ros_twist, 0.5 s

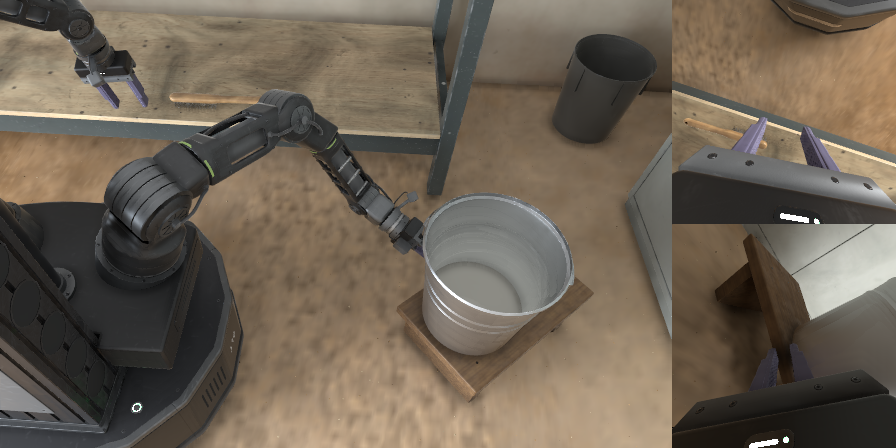R 234 -771 149, -45 -81 -37, -36 -21 91, 23. L 484 11 396, 24 -7 -97, -6 99 -9, 59. Camera -469 -527 1219, 60 3 -80, 6 -100 2

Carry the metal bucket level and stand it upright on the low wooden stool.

right_twist: {linear: {x: -0.023, y: -0.026, z: -0.001}, angular: {x: 0.01, y: 0.01, z: -0.02}}
right_gripper: {position: 0.019}
left_twist: {linear: {x: 0.000, y: 0.000, z: 0.000}, angular: {x: 0.00, y: 0.00, z: 0.00}}
left_gripper: {position: 0.059}
